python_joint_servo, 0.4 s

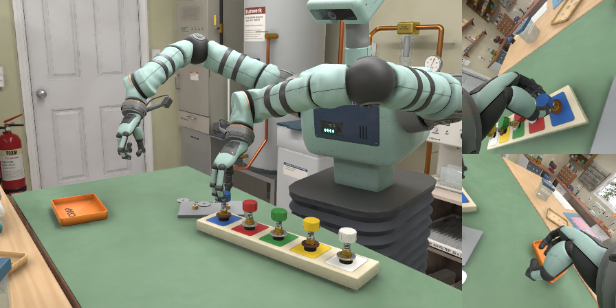R joints -51 128 48 96 138 -37 6, 528 -353 981, -5 17 -98, 96 29 0, 14, tips 15 20 90, 14 58 91, 5 36 63. L joints 112 21 -89 92 101 -108 149, 497 -74 946, 0 0 -100, -95 -30 0, 21, tips 14 -22 104, 20 -56 106, 5 -56 105. Torso joints 205. Base. Camera 1191 575 1263, -72 -65 -23, -67 74 0
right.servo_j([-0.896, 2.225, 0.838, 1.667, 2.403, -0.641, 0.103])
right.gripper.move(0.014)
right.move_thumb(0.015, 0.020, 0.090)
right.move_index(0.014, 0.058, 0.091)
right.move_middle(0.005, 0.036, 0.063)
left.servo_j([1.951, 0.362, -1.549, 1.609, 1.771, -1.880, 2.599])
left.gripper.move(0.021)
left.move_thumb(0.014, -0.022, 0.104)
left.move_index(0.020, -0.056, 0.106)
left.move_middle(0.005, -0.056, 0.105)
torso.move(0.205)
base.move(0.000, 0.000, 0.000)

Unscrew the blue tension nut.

right.servo_j([-0.893, 2.226, 0.837, 1.669, 2.400, -0.641, 0.108])
right.move_middle(0.005, 0.036, 0.062)
left.servo_j([2.067, 0.235, -1.664, 1.413, 2.084, -2.002, 2.941])
left.gripper.move(0.023)
left.move_thumb(0.014, -0.021, 0.104)
left.move_index(0.020, -0.057, 0.106)
left.move_middle(0.005, -0.058, 0.105)
